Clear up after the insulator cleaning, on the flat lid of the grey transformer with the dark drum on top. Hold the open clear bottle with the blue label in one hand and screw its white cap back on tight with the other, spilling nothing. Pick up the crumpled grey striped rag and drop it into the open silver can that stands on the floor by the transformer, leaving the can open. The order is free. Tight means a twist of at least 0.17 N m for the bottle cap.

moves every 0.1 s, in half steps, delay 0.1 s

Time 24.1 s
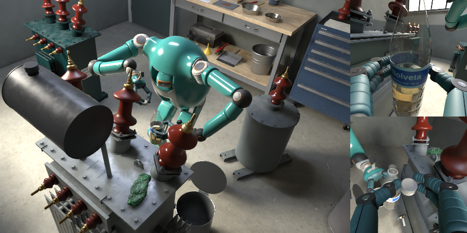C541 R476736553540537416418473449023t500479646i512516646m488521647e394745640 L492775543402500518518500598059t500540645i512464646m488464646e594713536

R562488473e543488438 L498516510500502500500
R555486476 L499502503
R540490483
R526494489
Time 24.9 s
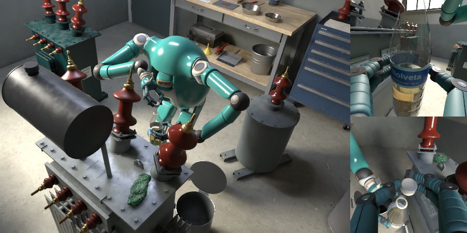C541 R490733546540537416418473449023t500479646i512516646m488521647e405742624 L492778546402500520520500598059t500540645i512464646m488464646e591716534

R501504502
R498518505
R499530507
R499534509
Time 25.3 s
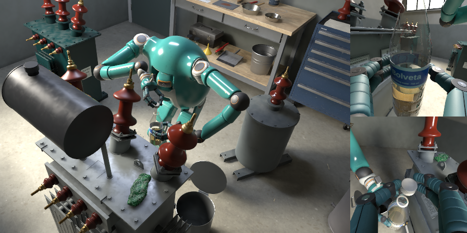C541 R490736546540537416418473449023t500479646i512516646m488521647e405743624 L492778546402500520520500598059t500540645i512464646m488464646e591716534

R499532509
R500526504
R501518502e498506505
R500514500e498502505
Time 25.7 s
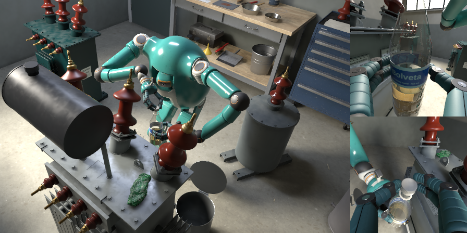C541 R490742548540537416418473449023t500479646i512516646m488521647e405749627 L492778546402500520520500598059t500540645i512464646m488464646e591716534

R500512500
R500512500
R500512500
hold
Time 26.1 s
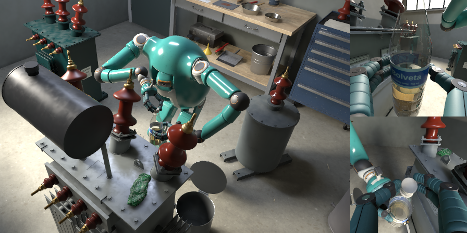C541 R490744548540537416418473449022t500479645i512516646m488521647e405750628 L492778546402500519519500598059t500540645i512464646m488464646e591716534

hold
hold
R501502497
Rm500494498
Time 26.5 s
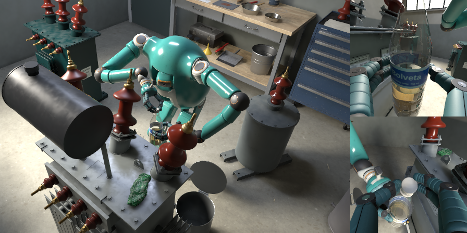C541 R490745548540537416418473449022t500479645i512516646m488521647e405751628 L492779546402500520520500598059t500540645i512464646m488464646e591716534

R501502497
hold
hold
Rt500502500m500496499
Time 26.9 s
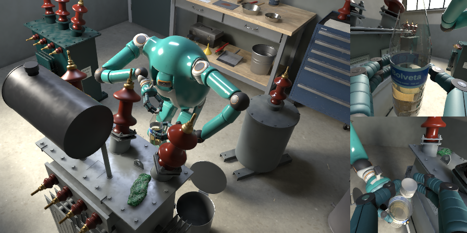C541 R490745547540537416418473449022t500479645i512516646m488520647e405751628 L492778546402500520520500598059t500540645i512464646m488464646e591716534

Rt500501500m500499500
Rt500499500i500501500m500501500
Rt500498500i500503500m500502500
Rt500497500i500504500m500503500
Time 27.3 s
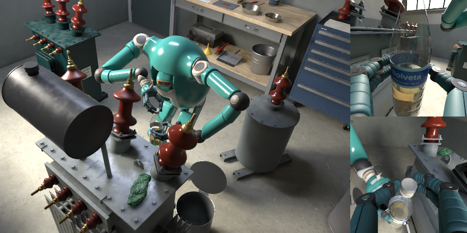C541 R490745547540537416418473449024t500478646i512517646m488522647e405751628 L492778546402500520520500598059t500540645i512464646m488464646e591716534

Rt500496500i500505500m500504500
Rt500491500i500512501m500509500
Rm500508499
Ri500508500m500505499
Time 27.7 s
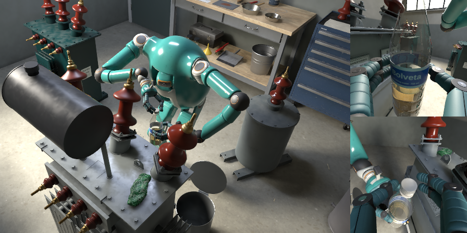C541 R490745547540537416418473449038t500471646i512525647m488528647e405751628 L492778546402500520520500598059t500540645i512464646m488464646e591716534

Ri500504500
R502500499505500502500t500499500i500503500m500502500
R501494497522500510500
R500488496539500520500m500501500
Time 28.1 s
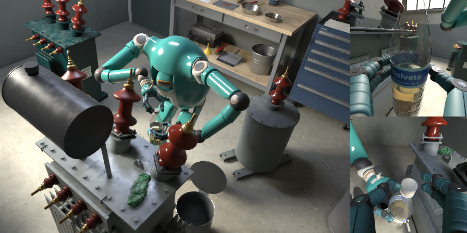C541 R491745547540541418419474448046t500468646i512531647m488531647e405750628 L492778546402500520520500598059t500540645i512464646m488464646e591716534

R503486497550496531500
R503488497556492539500
R502490495555480546500
R505492496553466551500
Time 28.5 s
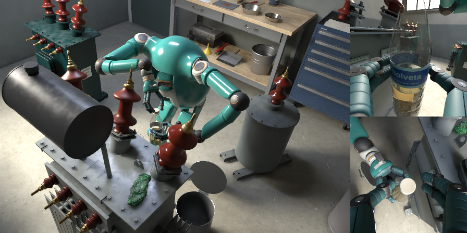C541 R490744546528576442427477435047t500467646i512532647m488532647e411727616 L492778546402500520520500598059t500540645i512464646m488464646e591716534

R505494496546448552500
R503496497538432549500
R500500496531418541500
R502502495525408533500
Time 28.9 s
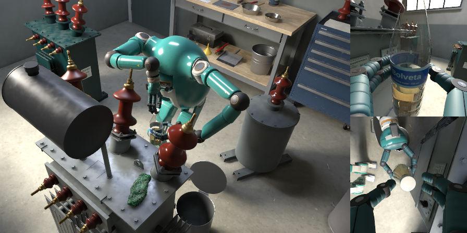C541 R491743546513596475463481409047t500467646i512532647m488532647e428709606 L492778546402500519519500598059t500540645i512464646m488464646e591716534

R503504497520402526500
R501502497517398519500
R499502498511396510500e531490495
R500502500504394505500e516480497
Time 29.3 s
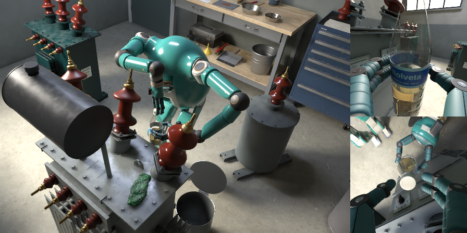C541 R491744546502600497536497407047t500467646i512532647m488532647e442705602 L492778546402500520520500598059t500540645i512464646m488464646e591716534

R499502498501392502500
R499500498500394500500e501492502
R500504500500394500500
R500502500498392501500
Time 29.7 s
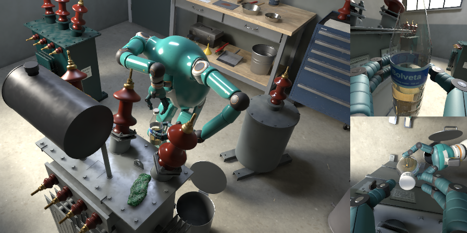C541 R491744546500600500595500470047t500467646i512532647m488532647e444702602 L492778546402500520520500598059t500540645i512464646m488464646e591716534

R500502500500392500500
R500502500500394500500
R500502500500394500500e500500500
R501500502500392500500
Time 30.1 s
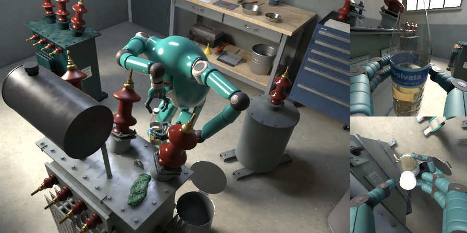C541 R490745546500600500592500539047t500467646i512532647m488532647e444704601 L492778546402500520520500598059t500540645i512464646m488464646e591716534

R500500500500392500500
R500502500500394500500t500503500i500496500m500496500
R500502500500394500500t500506498i500495499m500496499e500500500
R500502500500394500500t500503500i500497500m500497500
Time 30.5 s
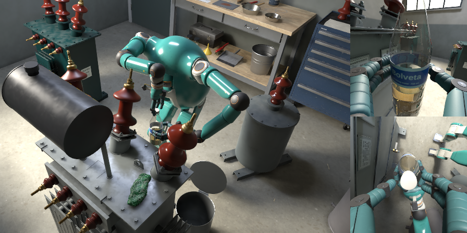C541 R491745546500600500526500597044t500469646i512530647m488530647e444705601 L492778546402500520520500598059t500540645i512464646m488464646e591716534

R500500500500394500500t500507498i500495499m500495499
R501502502500400500500t500512497i500491498m500491498
R500502500500438500500t500499500i500501500m500500501
R500502500500478500500i500503501m500503501
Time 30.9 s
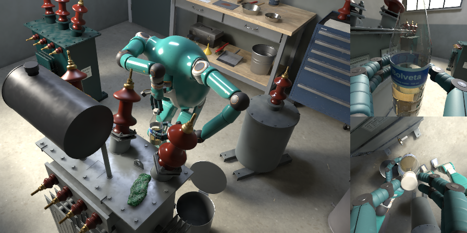C541 R491745546500600500454500589028t500478643i512523645m488523645e444705601 L492778546402500520520500598059t500540645i512464646m488464646e591716534

Rt500492502
hold
Rt500499500i500500501m500500501
Rt500505499i500496499m500496499
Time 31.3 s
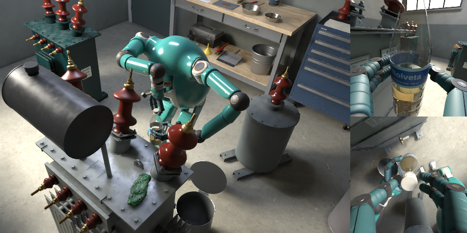C541 R491745546500600500450500587040t500471645i512527647m488528646e444705601 L492778546402500520520500598059t500540645i512464646m488464646e591716534

R500502500t500503500i500496500m500497500
Rt500510501i500489500m500489500
Rt500506501i500496500m500496500
Rt500508498i500493498m500493498
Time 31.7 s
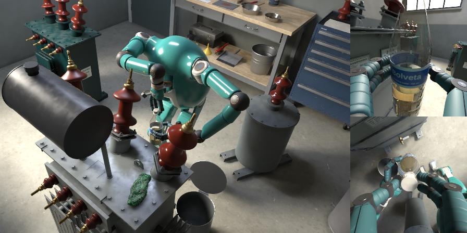C541 R490746546500600500451500587031t500475645i512523647m488524647e444706601 L492778546402500520520500598059t500540645i512464646m488464646e591716534

Rt500516493i500487495m500488495
Rt500522490i500481493m500482494
hold
R502498499
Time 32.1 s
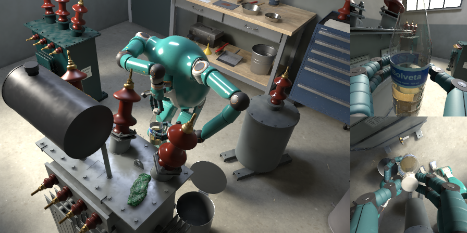C541 R490746546500600500451500587021t500481645i512519646m488518645e444706601 L492778546402500520520500598059t500540645i512464646m488464646e591716534

Rt500521491
hold
hold
hold
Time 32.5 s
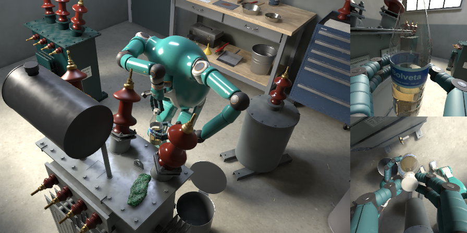C541 R491746546500600500450499587020t500481645i512519646m488518646e444706601 L492778546402500520520500598059t500540645i512464646m488464646e591716534

R500500500499506498500
R500502500500536500500
R497504499500570500500
R499506498498586501500
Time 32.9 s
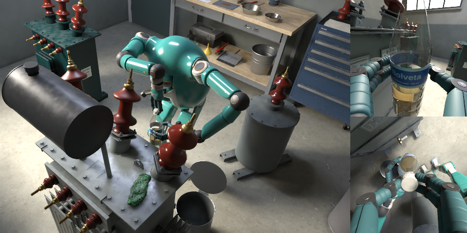C541 R491746546500600500461500592020t500481645i512519646m488518646e444706601 L492778546402500520520500598059t500540645i512464646m488464646e591716534

R499504498498588501500
R499504498500588500500
R497504499500590500500
R498502501500590500500
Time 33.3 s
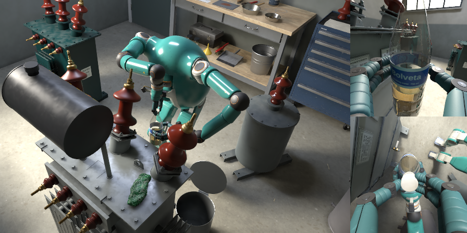C541 R490747545500600500533500595020t500481645i512519646m488518646e444707601 L492779546402500520520500598059t500539645i512464646m488464646e591716534

R498502501500590500500
R498504501500588500500
R496506502500588500500
R496504502500590500500
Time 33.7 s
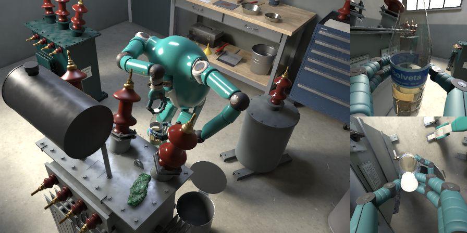C541 R490747546500600500584500554020t500481645i512519646m488518646e444708601 L492778546402500520520500598059t500539645i512464646m488464646e591716534

R496502502501590502500
R498504501501588502500
R498504501500588500500
R499504503500590500500
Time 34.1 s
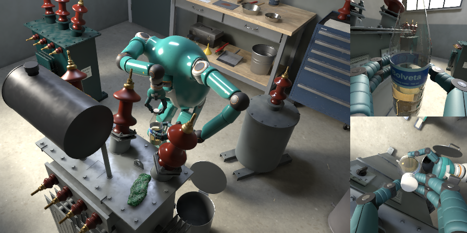C541 R490747546500600500599500490020t500481645i512519646m488517646e444708601 L492778546402500520520500598059t500539645i512464646m488464646e591716534

R499504503500590500500
R501504502500588500500
R499504503501588502500
R499504503501588502500
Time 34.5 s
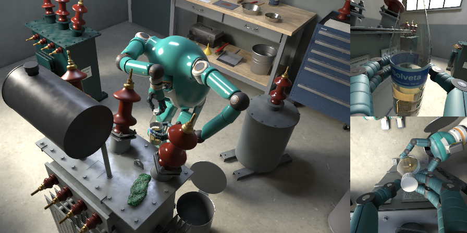C541 R490747546500600500572500430020t500481645i512519646m488517646e443710601 L492778546402500520520500598059t500539645i512464646m488464646e591716534

R501504502500590500500
R501504502500590500500
R501504502500588500500
R501504502500588500500
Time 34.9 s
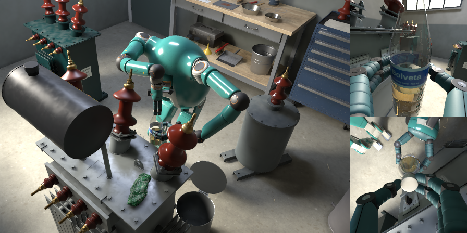C541 R490747546500600500512500401020t500481645i512519646m488517646e444711601 L492778546402500520520500598059t500539645i512464646m488464646e591716534

R501504502502588499500
R503504501502590499500
R503504501500590500500
R503504501500588500500
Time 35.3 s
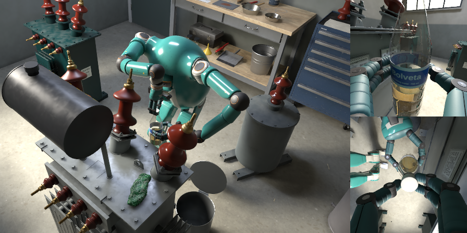C541 R490747546500600500448500414020t500481645i512519646m488517646e444712600 L492778546402500520520500598059t500539645i512464646m488464646e591716534

R501504502500588500500
R500504500502590499500
R502504499502590499500
R502504499501590502500
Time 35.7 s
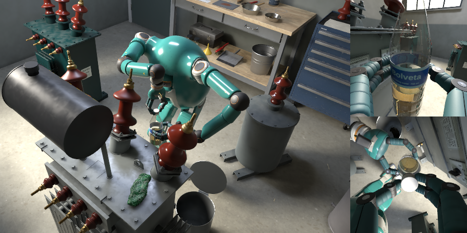C541 R490747546500600500406500465020t500481645i512519646m488517646e445714600 L492778546402500520520500598059t500539645i512464646m488464646e591716534

R502504499501588502500
R502504499500568500500
R500504500500534500500
hold
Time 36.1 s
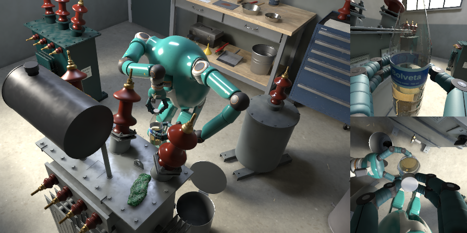C541 R491747546500600500401500517020t500481645i512519646m488517646e446715600 L492778546402500520520500598059t500539645i512464646m488464646e591716534

hold
Rt500516494i500486496m500489496
Rt500505498i500495499m500496499
Rt500499500i500501500m500501500
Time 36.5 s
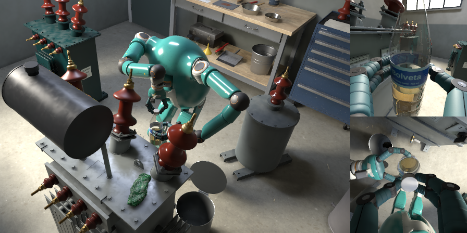C541 R491747546500600500402500521021t500480645i512519646m488518646e446715600 L492778546402500520520500598059t500539645i512464646m488464646e591716534

Rt500498500i500502500m500502500
Rt500497500i500503500m500503500
Rt500496500i500504500m500504500
Rt500492500i500508500m500509500
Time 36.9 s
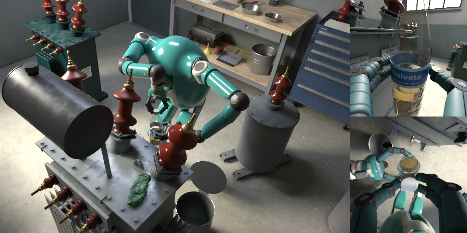C541 R491747546500600500402500521027t500477645i512522646m488520646e446715600 L492778546402500520520500598059t500539645i512464646m488464646e591716534

hold
hold
hold
R500498500500492500500e496492502
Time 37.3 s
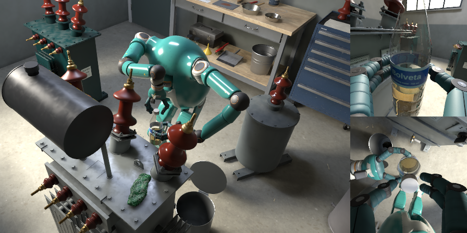C541 R491747546500600500402500521041t500470645i512529646m488528646e446715600 L492778546402500520520500598059t500539645i512464646m488464646e591716534

R500498500500456500500t500500501m500500501e487466506
R500498500500418500500e482442510
R500496500499400498500e488444507
R500496500501396497500 L500500500
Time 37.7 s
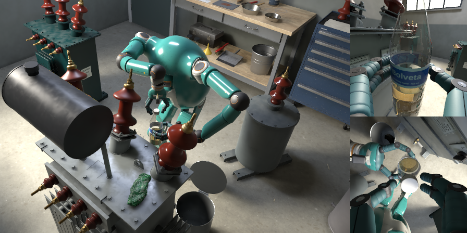C541 R491747546499600500402499479042t500470646i512529646m488529647e444709601 L492778546402500520520500598059t500539645i512464646m488464646e591716534

R498498501502394499500
R498500501500396500500e496498502
R498500501500396500500
R498500501500396500500
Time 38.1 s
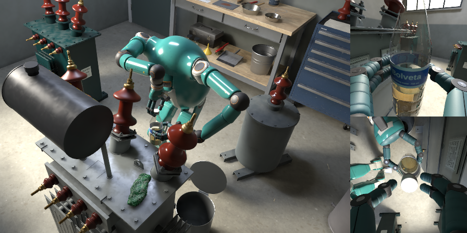C541 R490747546500600500446500416042t500470646i512529646m488529647e443705601 L492778545402500520520500598059t500539645i512464646m488464646e591716534

R500500500500396500500
R500500500500396500500
R500500500500396500500e500498500
R500500500500396500500
